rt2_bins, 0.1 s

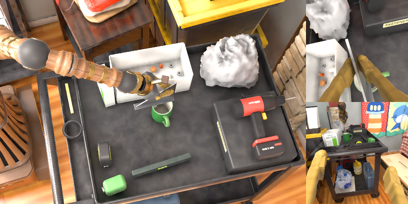R 337 -95 984, 19 98 -6, 92 -20 -32, 100. L 361 766 988, 3 71 -70, 100 -5 0, 3. Camera 959 453 2438, -36 16 -92, 32 95 4

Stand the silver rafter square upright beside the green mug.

0 128 128 128 128 128 128 0 130 137 128 128 128 115 255
